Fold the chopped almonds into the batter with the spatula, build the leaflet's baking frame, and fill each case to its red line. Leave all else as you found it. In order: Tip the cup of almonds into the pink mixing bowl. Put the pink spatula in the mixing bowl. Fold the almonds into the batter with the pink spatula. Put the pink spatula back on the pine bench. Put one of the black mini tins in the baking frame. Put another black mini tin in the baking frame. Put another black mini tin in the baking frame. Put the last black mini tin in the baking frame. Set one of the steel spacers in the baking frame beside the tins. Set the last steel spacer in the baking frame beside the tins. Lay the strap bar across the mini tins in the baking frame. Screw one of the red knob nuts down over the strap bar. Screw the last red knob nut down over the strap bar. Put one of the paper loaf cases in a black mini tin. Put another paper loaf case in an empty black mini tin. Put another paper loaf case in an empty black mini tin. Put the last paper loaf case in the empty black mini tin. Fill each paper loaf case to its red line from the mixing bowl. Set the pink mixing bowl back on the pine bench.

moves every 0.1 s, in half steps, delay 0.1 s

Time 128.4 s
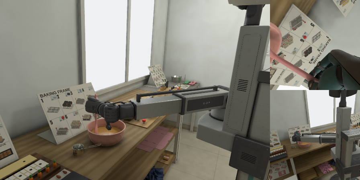C514 R446587495500513599400497500004t515537621i523556621m505556623r492529564l484531556e497577457

hold
hold
hold
hold
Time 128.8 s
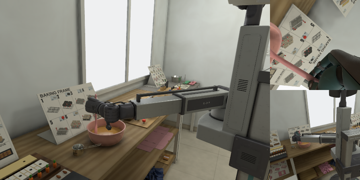C514 R446587495500513599400497500004t515537621i523556621m505556623r492529564l484531556e497577457

R510498498
R520498491501500502500
R528498489
R535500491
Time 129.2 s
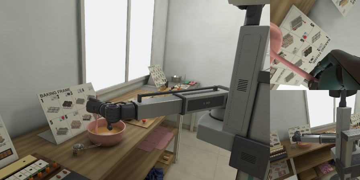C514 R448587494500512599400496500004t515537622i523556621m505556623r492529564l484531556e499577456

R553500491
R567500493t502524489i499489497m500488494
R576500503
R575500514
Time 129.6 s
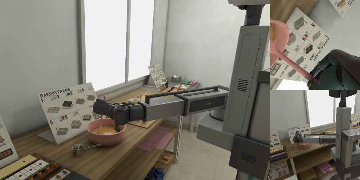C514 R461587491499512599400496500004t516537622i524556622m506555622r492529564l484531556e514578455

R566500525
R557500533
R541500541
R524498544
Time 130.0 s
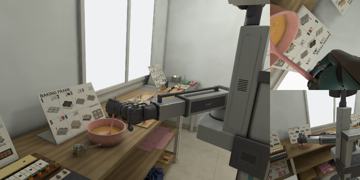C514 R474587496499512599400496500004t516537622i524556621m506555623r492529564l484531556e524578459

R502498543
R482500543
R463500539
R447498533
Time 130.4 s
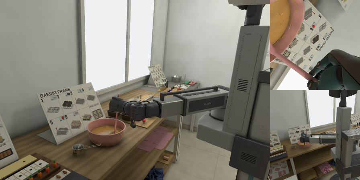C514 R475587504500512599400496500004t516537622i524555621m506555623r492529564l484531556e526578466

R434498524
R427500513
R424500502
R425498490
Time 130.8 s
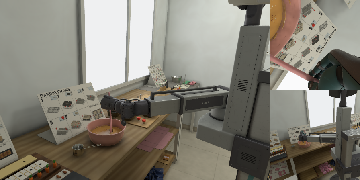C514 R460587509500512599400496501004t514537622i524554621m506556623r492529564l484531556e509578469

R432498481i497492497m499486493
R444498473
R461498467
R477500464
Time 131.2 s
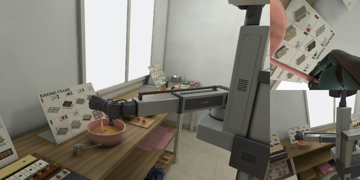C514 R447587505500512599400496501004t514537622i523554621m506556623r492529564l484531556e498578465

R498500461
R517500461
R538498467
R552498474
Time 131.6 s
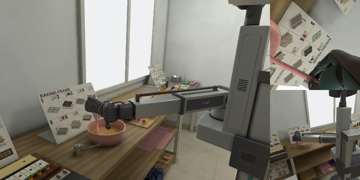C514 R447587495500512599400496500004t514537622i523555621m506556623r492529564l484531556e499578456

R564500482
R567498493
R545488512
R516474530
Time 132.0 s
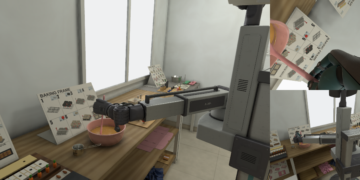C514 R460587492499512599400496500004t515536622i523555621m506555623r492529564l484531556e511577455

R498464538
R497456541
R498454529
R499454518
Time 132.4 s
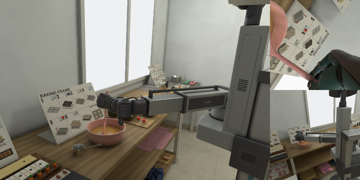C514 R461579499500512599400496500004t515536622i523555621m506555623r492529564l484531556e511569461

R500454509i499491497m499489494
R500454504
R502456504
R502458504
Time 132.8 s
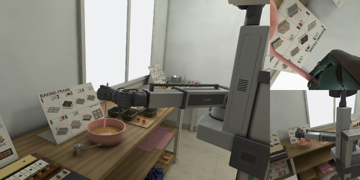C514 R461569500500512599400496500004t515537622i523555621m506555623r492529564l484531556e511561462

R499466503
R499478503
hold
hold
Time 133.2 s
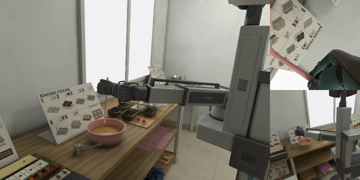C514 R461563500500512599400496500004t515537622i523555621m506555623r492529564l484531556e511557462

R499498503
hold
hold
hold
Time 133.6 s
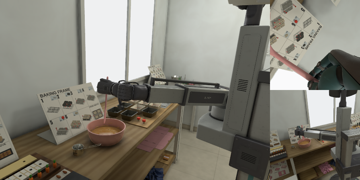C514 R461563500500512599400496500004t515537622i523555621m506555623r492529564l484531556e511557462

R502498528495500502500
R505496555487500506500
R508494584483500510500
R508494604477500513500
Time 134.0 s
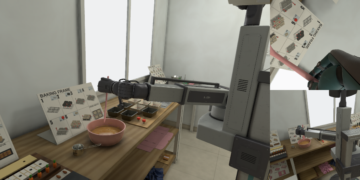C514 R461563507499518598400493501004t515537622i523555621m506555623r492529564l484531556e513555471

R509492612475502513500
R509492612475502513500
R509494612475500513500
R509492612475500513500
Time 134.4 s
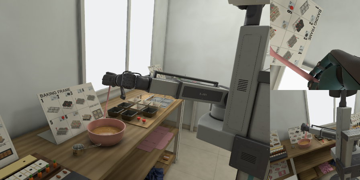C514 R463562530498535594401484504004t515537622i523555621m506555623r492529564l484531556e517549493

R509494612475502513500
R509498612475502513500
R509504612475500513500
R510510614477500513500
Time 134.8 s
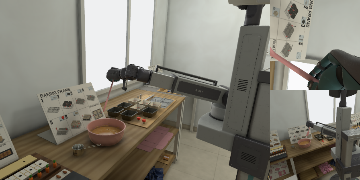C514 R465562551495549587403476508004t515537622i523555621m506555623r492529564l484531556e519546510

R511516611477502513500
R510522610477502513500
R510526608475500513500
R510530610477500513500
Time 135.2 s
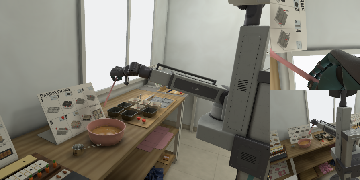C514 R467566574491563577406469514004t515537622i523555621m506555623r492529564l484531556e523546532

R510532608477502513500
R510532608477502513500
R511532607477502513500
R511532607477502513500t502525488
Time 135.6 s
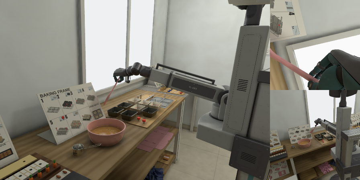C514 R469574599484576563409463521004t515537622i523555621m506555623r492529564l484531556e527550560

R511534607477500513500
R511536607477500513500
R511536607477502513500
R511540605477502513500
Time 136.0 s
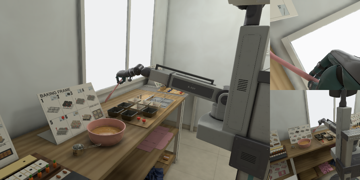C514 R470582621477584550413459528004t515537622i523555621m506556623r492529564l484531556e530554583

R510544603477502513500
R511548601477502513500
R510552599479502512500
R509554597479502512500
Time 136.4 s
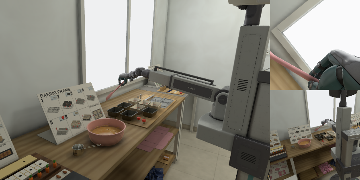C514 R472590640471588537417457535004t514537622i523555621m506556623r492529564l484531556e531560600

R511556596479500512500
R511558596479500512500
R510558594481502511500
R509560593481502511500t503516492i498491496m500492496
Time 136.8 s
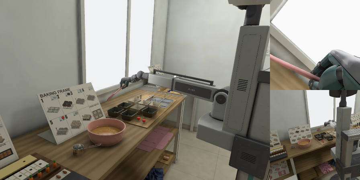C514 R474604663463590522421457543000t514545619i523552620m506551621r492529564l484531556e534573628

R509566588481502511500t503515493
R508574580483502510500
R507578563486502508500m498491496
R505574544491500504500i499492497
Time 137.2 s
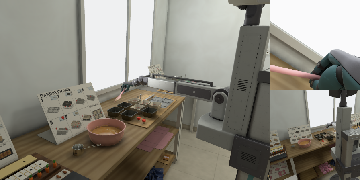C514 R475617678457589512424457549000t515544619i522552620m508551621r492529564l484531556e536583643

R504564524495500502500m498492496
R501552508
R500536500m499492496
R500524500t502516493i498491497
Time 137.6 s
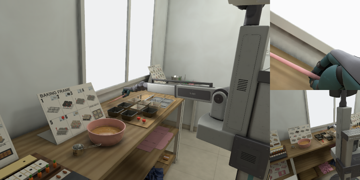C514 R476632684454589507426457551000t515544619i523552620m507550621r492529564l484531556e536598650

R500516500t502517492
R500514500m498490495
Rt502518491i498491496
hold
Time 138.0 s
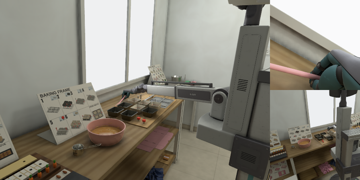C514 R475636684454589508426457551000t515544620i523551620m507550622r492529564l484531556e536600650

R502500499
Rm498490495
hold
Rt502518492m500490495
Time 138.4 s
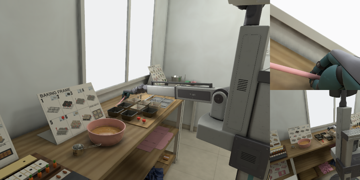C514 R476636684454589508426457551000t515545619i524551620m505550622r492529564l484531556e536600650

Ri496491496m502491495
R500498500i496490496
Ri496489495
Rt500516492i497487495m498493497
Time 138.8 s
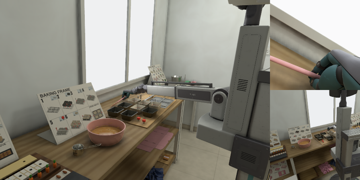C514 R476636684454589508426457551000t516546620i524553620m507548621r492529564l483531556e536600650

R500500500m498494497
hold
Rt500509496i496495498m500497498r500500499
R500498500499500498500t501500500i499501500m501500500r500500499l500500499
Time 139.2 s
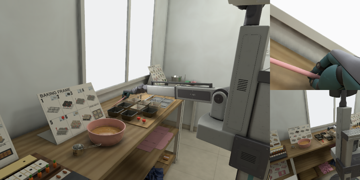C514 R476636684454589508426457551000t516546620i526550620m506548621r492529564l483531556e536600650

R498498501i499502501m500501500r500500499l500500499
R498496501497500499500t500499500i500501501m500501500r499500500l500500501
R499496503497500499500i499501500m500501499r500500501l500500501
R499496503498500496500t499499499i499501500m501502499
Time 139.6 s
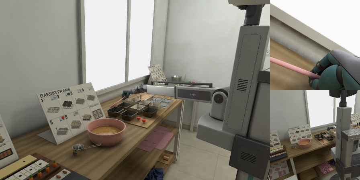C514 R475636684455589507425459552000t517545620i525554621m507549622r492529564l483531555e536599650

Rt499495500i500504501m501506500l500500501
R498498501499500498500t498487501i501508502m501514501r500500505l500499505
R498496501497500499500t497480502i500510502m500518502r499502512l500499508
Rt498479501i499512501m499515501r499502509l500500506
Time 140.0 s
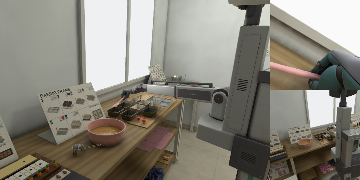C514 R475635684457590506424460552002t516540620i525558622m508555621r492529566l483531557e535598651

R499496503499500498500i499512501m499511501r499502508l500501509
R499498503498500496500t500490501i499512500m499510501l499502507
R498498501t501492500i499511499m499510500l499501506
R498498501499500498500t501490500i500511499m500511500
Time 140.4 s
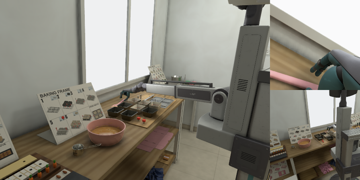C514 R475635684459591505424462553041t514518622i524575624m507574623r491531577l482532568e534597652

R499498503499500498500t500489500i500511499m500511500
R499498503499500498500t500489500i500510499m500511500l500501501
R499496503499500498500t500494500i500507499
R500498500498500496500t500498500
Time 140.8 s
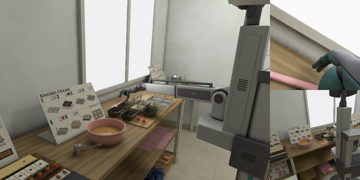C514 R474634685460591504423464553067t515506622i524588623m506588623r491531578l482532570e533596652

R500498500
R498498501499500498500
R499498503499500498500
R499498503497500497500
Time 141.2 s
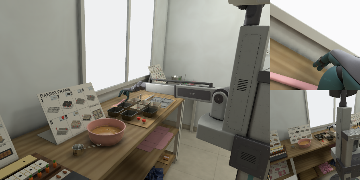C514 R474634685462592504423466553070t515505622i524590623m506590623r491531578l482533570e533595652

hold
R498500501499500498500
R498500501499500498500
R498500501499500498500
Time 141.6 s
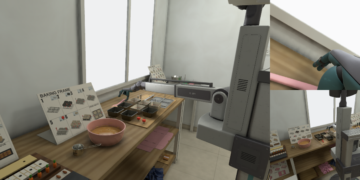C514 R474634685463593502422468554070t515505622i524590623m506590623r491531578l482533570e532594653

R499500503499500498500
hold
hold
hold
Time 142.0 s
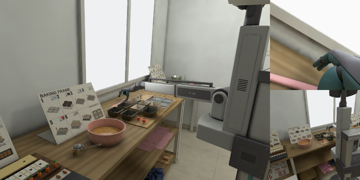C514 R474634685464593502422469554070t515505622i524590623m506590623r491531578l482533570e531594653

R500478500t500503500i500498500m500497500
R501454497t500506500i500494500m500493500
R502432490500504500500t500509500i500491500m500490500
R503424479499508498500t500510500i500490500m500489500
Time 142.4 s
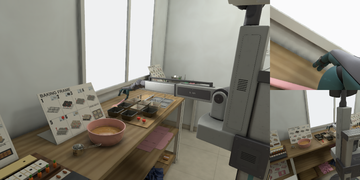C514 R474629685464593502422469554065t515508622i524587623m506587623r491531578l482533570e531590653

R506448445496518495500t500508500i500489500m500489500
R509482413493530494500t500506500i500489500m500489500
R508496397493534494500t500505500i500489500m500489500
R509498395494534492500t500505500i500489500
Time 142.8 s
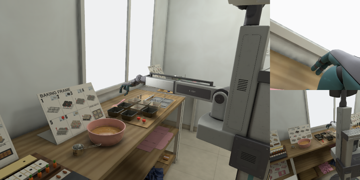C514 R475619674467594504429472565041t515518622i524574623m506573623r491531578l482533570e531579639

R509500395494536492500t500506500i500495500m500495500
R509502395492536493500t500507500i500495500m500496500
R510502397492534493500t500509500i500498500
R510500397492534493500t500505499i499496500m500497499
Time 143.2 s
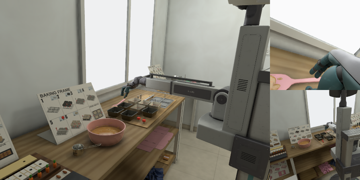C514 R478619648474596507450480584024t515526622i524564623m506564623r491531578l482533570e527576605

R508500397492536493500t502518494i498489498m500490496r500499497l501499498
R508500397491536491500t500501500i500501500m500499500r500501500l501500501
R508500397491534491500t500504499i500499500m500499500r500500499
R510502397491534491500t499495503i501506501m500505502r500500501
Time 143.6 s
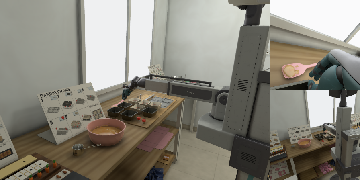C514 R480618626481598509472486595009t516536620i523559622m506559621r491531577l482532569e522574582

R510502397491536491500
R510502397491536491500l500500501
R508502397491534491500
R508502397491534491500
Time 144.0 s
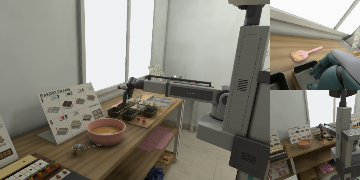C514 R483618604488599508497492600016t515532622i524563623m506563623r491531578l482532570e516572562

R508502397490536492500
R510500397490536492500
R510500397490534492500
R509504399491534491500
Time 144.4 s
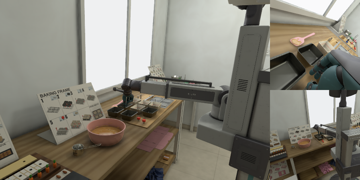C514 R485618582494600505523496597016t515532622i524563623m506563623r491531578l482532571e509570545

R508512411491530491500
R506522427492524493500
R503528454493516494500
R501528482
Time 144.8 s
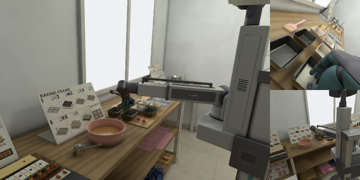C514 R487620566499600503541498591016t515532622i524563623m506563623r491531578l482532571e504571535

R499518498
hold
hold
hold
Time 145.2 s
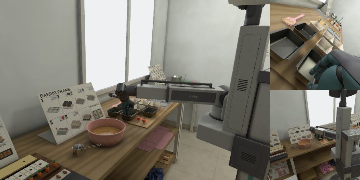C514 R487624563500600501543499590016t515532622i524563623m506563623r491531578l482532571e503574534

R496516502497500499500
R495530502
R495534502
R499528503498500501500
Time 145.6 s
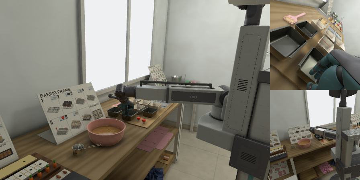C514 R486628563501600500543500590016t515532622i524563623m506563623r491531578l482532571e502578534

R501518502
hold
hold
hold
